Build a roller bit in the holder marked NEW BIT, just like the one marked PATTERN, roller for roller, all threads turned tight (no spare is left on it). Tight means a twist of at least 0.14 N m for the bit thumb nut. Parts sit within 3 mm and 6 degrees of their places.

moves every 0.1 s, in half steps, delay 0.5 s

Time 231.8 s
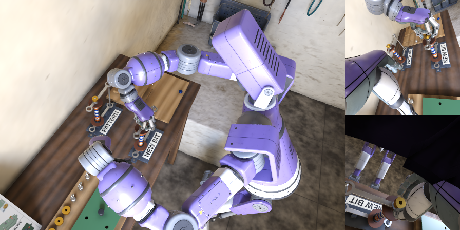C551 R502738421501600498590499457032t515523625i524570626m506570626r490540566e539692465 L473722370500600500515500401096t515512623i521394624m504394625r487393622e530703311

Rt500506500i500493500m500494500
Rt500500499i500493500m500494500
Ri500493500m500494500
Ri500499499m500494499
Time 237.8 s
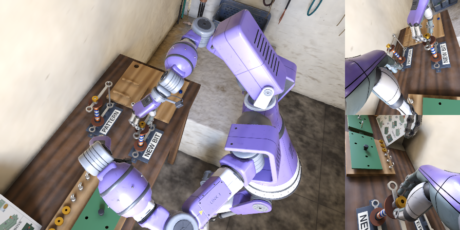C551 R502738421500600501423500436031t515523625i524570625m507570626r490540566e554683503 L473722370500600500515500401096t515512623i521394624m504394625r487393622e530703311

R500502500500398500500e461530435
R502500498500398500500
R502500498500398500500
R500500500502398500500e464490393
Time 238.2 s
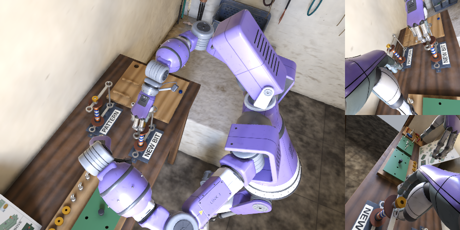C551 R501738421500600501468500405031t515523625i524570625m507570626r490540566e552690501 L473722370500600500515500401096t515512623i521394624m504394625r487393622e530703311

R500500500502396502500e470470386
R500500500502406502500
R500500500502444502500
hold
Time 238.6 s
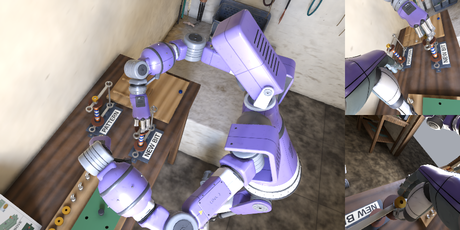C551 R501738421500600499542499409031t515523625i524570625m507570626r490540566e543695484 L473722370500600500515500401096t515512623i521394624m504394625r487393622e530703311

hold
hold
Rt500504500i500497500m500496500
Rt500506500i500495500m500494500
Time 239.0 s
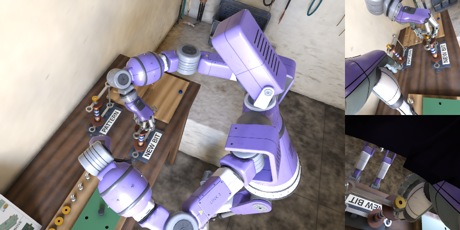C551 R502738420501600498590499457031t515523625i524570625m507570626r490540566e539692465 L473722370500600500515500401096t515512623i521394624m504394625r487393622e530703311

Ri500495500m500494500
Rt500505500i500495500m500494500
Rt500505500i500495500m500494500
Rt500500499i500497500m500499499
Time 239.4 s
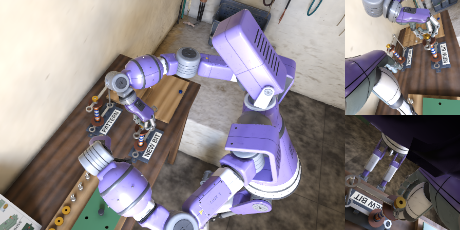C551 R501738421500600499592500460031t515524625i524570625m507569626r490540566e539692464 L473722370500600500515500401096t515512623i521394624m504394625r487393622e530703311

Rt501508498i499497499m499497498
R500500500t501516495i499495498m499494497r500500497
R500500500500510500500t502520494i499493497m499492497
R500500500500546500500i499492497r500500497e508498554
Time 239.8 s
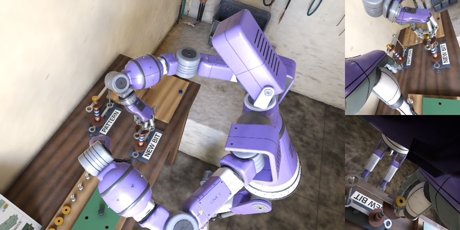C551 R501738421500600500592500460020t515528625i524564626m507562626r490540566e539692464 L473722370500600500515500401096t515512623i521394624m504394625r487393622e530703311

R500500502500584500500m500491497r500500497
R500498502500600500500i498491498
R500498502500604500500r500500497e537496611
R500500500498602500500
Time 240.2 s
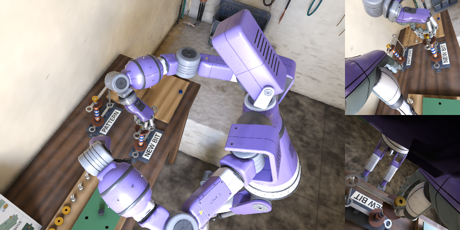C551 R501738421500600500591500459018t515530624i524563625m506561625r490540564e539692465 L473722370500600500515500401096t515512623i521394624m504394625r487393622e530703311

R500500500498602500500r500501497e544474586
R500500500498600500500
R500500500498598500500e537432545
R500498500498584500500i499492497r500501499
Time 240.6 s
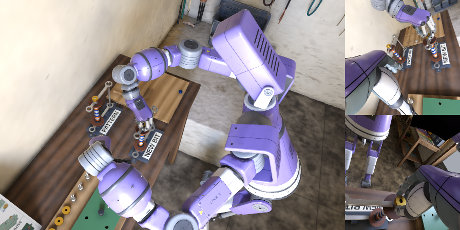C551 R501738421500600501551501414017t514530624i524563625m506561626r490540560e544692487 L473722370500600500515500401096t515512623i521394624m504394625r487393622e530703311

R500500500498576500500e520416500
R500500500500570500500
R502500500500570500500r499501499e502454481
R502500500500572500500e494502491 Le500502500
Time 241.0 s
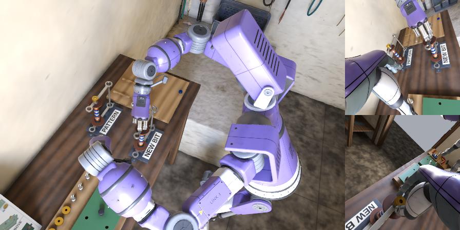C551 R501738421500600501478501403017t514530624i524563626m506561626r490541557e553682501 L473722370500600500515500401096t515512623i521394624m504394625r487393622e530703311

R500500500500576500500e483524487
R498500500500588500500
R498500498500600500500
R500500498500602500500
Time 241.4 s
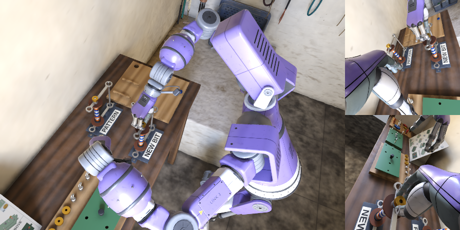C551 R501738421500600501428501430017t514530624i524562625m506561626r490542556e556668499 L473722370500600500515500401096t515512623i521394624m504394625r487393622e530703311

R500500498500604500500e464494414
R500500500500604500500
R500498500502604500500e467528415
R500498498502602498500e467562427
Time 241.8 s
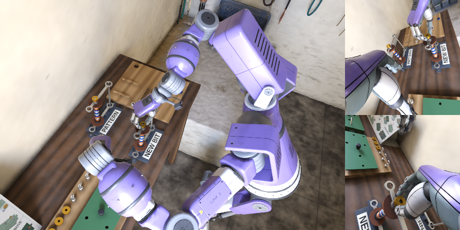C551 R501738421500600500401500484017t514530624i524562625m506561626r489543556e550670492 L473722370500600500515500401096t515512623i521394624m504394625r487393622e530703311

R502500500500604498500
R504500499500604498500
R504500499502604498500e492514426
R504500499502604498500t504518495e500488428
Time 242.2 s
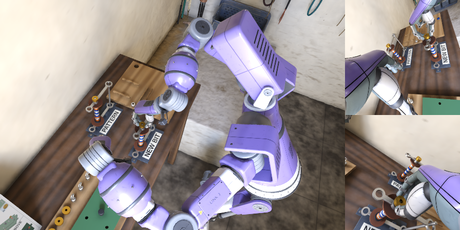C551 R501738421499600499418500558017t514530624i524562625m506561626r489543556e543672475 L473722370500600500515500401096t515512623i521394624m504394625r487393622e530703311

R502500498500588500500e503484442
R500498498498552500500
hold
hold
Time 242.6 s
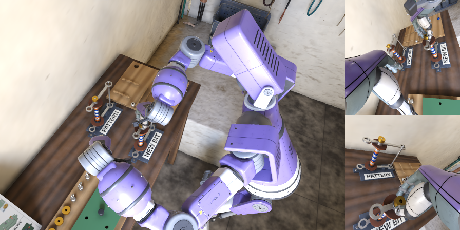C551 R501738421499600500482500598017t514530624i524562625m506561626r489543556e539680460 L473722370500600500515500401096t515512623i521394624m504394625r487393622e530703311

R502500500
hold
hold
R500500500500496500500t502511497i499494499m500495498
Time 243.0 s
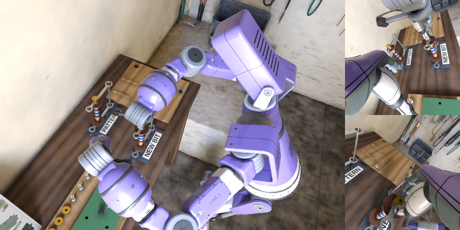C551 R501738421499600500534500594017t515530624i524563625m506561626r489543556e540679452 L473722370500600500515500401096t515512623i521394624m504394625r487393622e530703311

R500500500500486500500t500503500i500499500m500499500
R500500500500452500500t500499500i500501500m500501500e499496525
R500500500500418500500t499499500m500502500e498502548
R500500500500402500500t499498500i500502500m500502500
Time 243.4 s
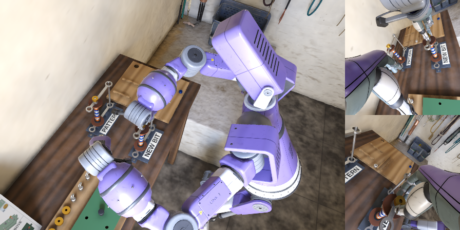C551 R501738421500600500533500594017t515530624i524563625m506561626r489543556e540679452 L473722370500600500515500401096t515512623i521394624m504394625r487393622e530703311

R500500500500398500500t499498500m500503500e505496569
R500500500500398500500t500494499i500506499m500508499r500499502e509500576
R500500500500398500500t500496499i499504499m500508499r501498506
R500500500500398500500t500498500m500505500r501497507e519504586
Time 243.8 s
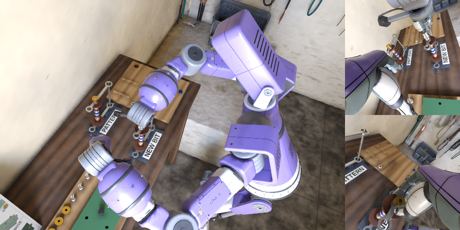C551 R501738421500600500509500600020t516529625i524565626m506562626r489543556e540678458 L473722370500600500515500401096t515512623i521394624m504394625r487393622e530703311

R500500500500400500500m500501500r500499506
R500500500500402498500m500499500r500500504
R500500500500400498500i500500501r500500503
R500502502500400500500
